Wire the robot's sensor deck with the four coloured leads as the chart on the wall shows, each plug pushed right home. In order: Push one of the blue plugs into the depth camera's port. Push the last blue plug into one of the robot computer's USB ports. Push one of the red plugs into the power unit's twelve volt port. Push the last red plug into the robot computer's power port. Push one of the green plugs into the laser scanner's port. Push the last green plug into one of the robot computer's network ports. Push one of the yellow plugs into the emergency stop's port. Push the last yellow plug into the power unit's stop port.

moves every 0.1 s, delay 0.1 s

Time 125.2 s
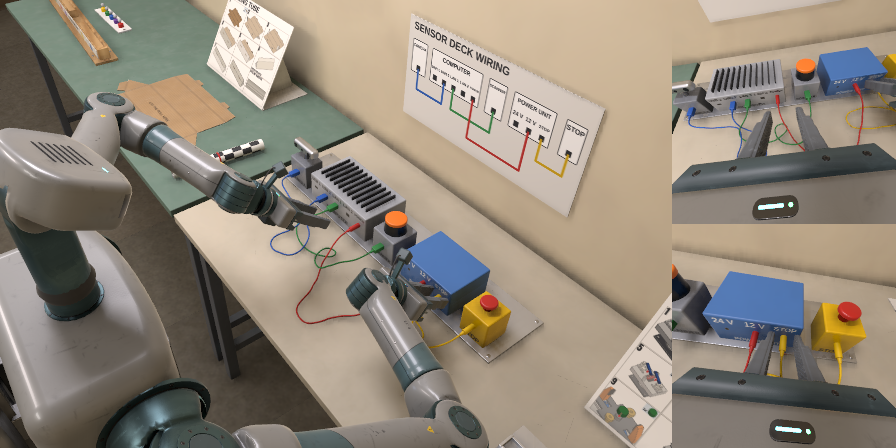C543 R559763470563562547560500420036e544718357 L491738510562565544559499419045e377675519

R498496498
R491487493
R484474488500501500511
R477460482
R473449480500500500521
R472442479500500500500
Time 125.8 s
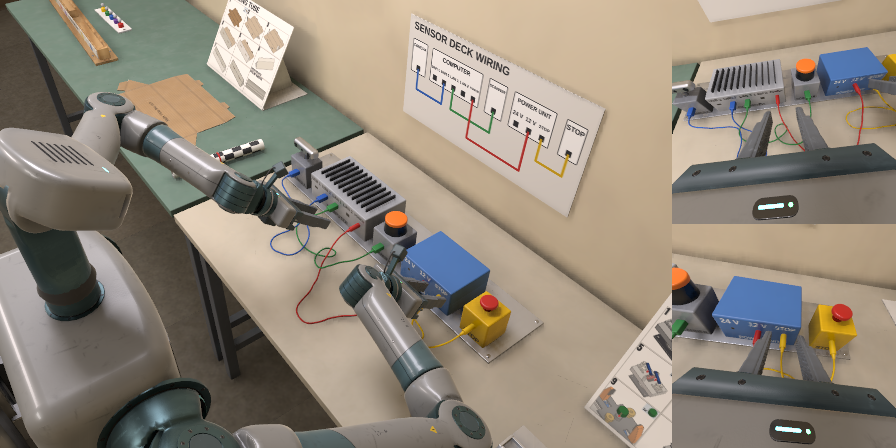C543 R554755466563562547559500419057e546715356 L491738510562565544559499419045e377675519

R473439479500500500503
R475439480
R476442481
R480451484
R485463487
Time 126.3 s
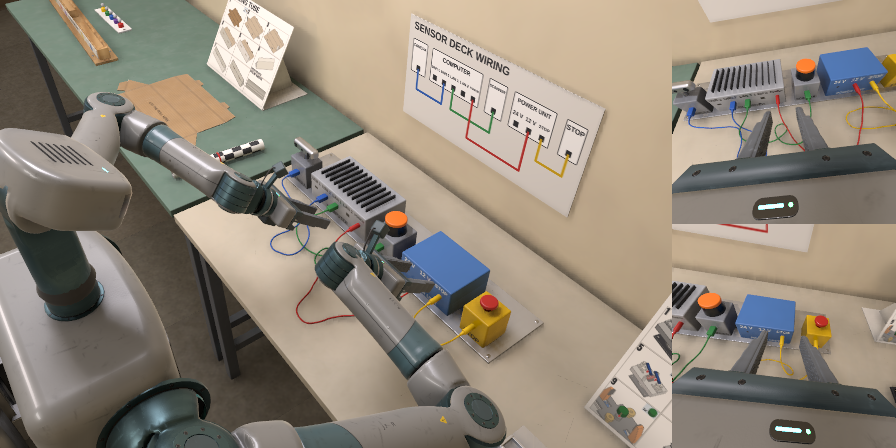C543 R544733459563562547560501420060e549708358 L491738510562565544559499419045e377675519

R491478492
hold
hold
hold
hold
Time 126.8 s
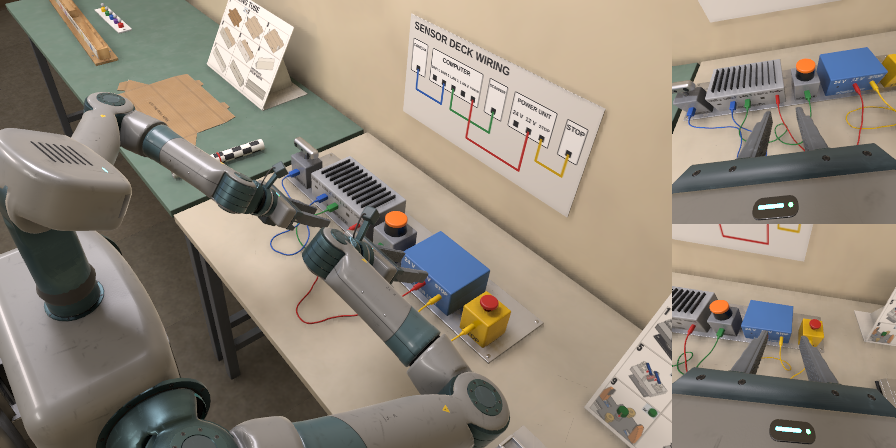C543 R540723456563562547559500420060e550703361 L491738510562565544559499419045e377675519

hold
hold
hold
hold
hold
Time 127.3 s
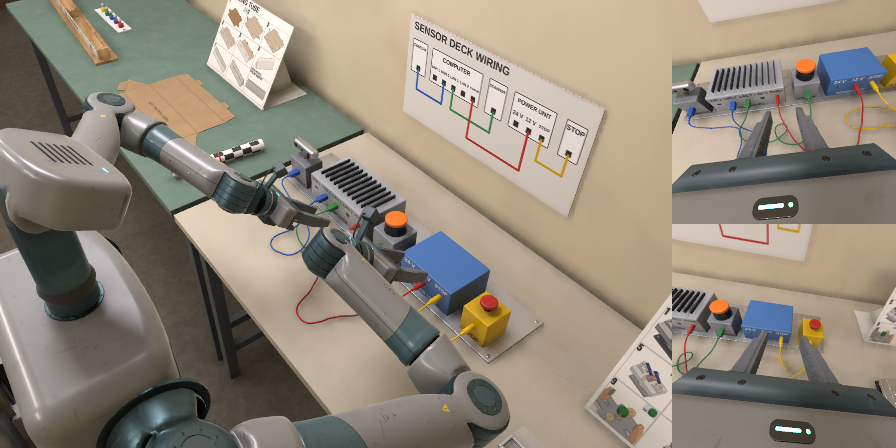C543 R540723456563562547559500419060e550703361 L491738510562565544559499419045e377675519

hold
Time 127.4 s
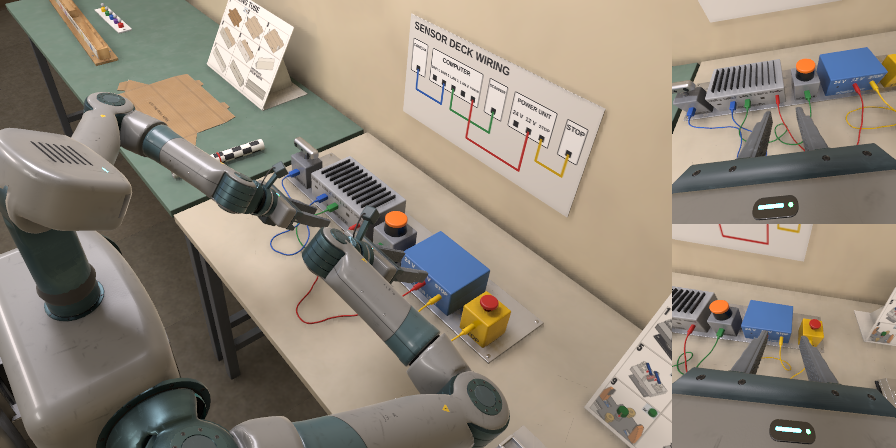C543 R540723456563562547559500419060e550703361 L491738510562565544559499419045e377675519

hold
hold
hold
hold
hold
hold
R500498498
done
